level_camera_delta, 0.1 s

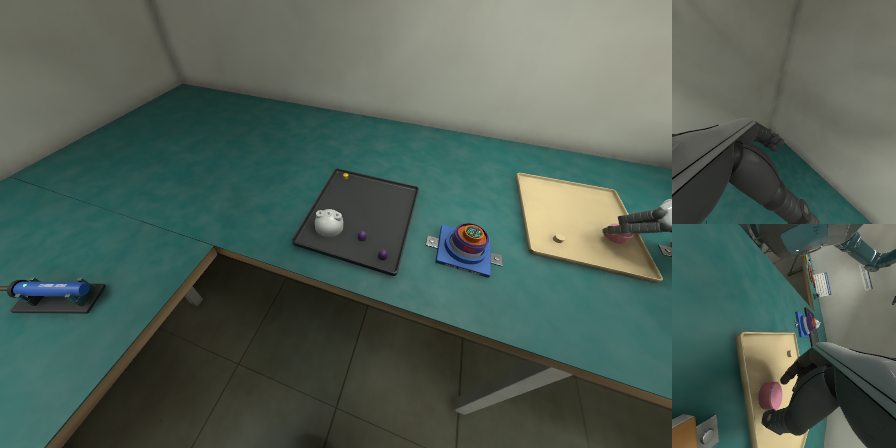R 535 377 322, -7 88 48, -99 -2 -11, 28, tips 15 17 125, 15 76 125, 6 44 74. L -112 -25 328, 52 56 64, 76 4 -65, 96, tips 15 12 123, 21 -106 124, 4 -106 125. Base. Camera 406, 0 75 66, 100 0 0

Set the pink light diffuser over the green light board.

R500505499500500500501t500500500i500500500m500500500 L500500500
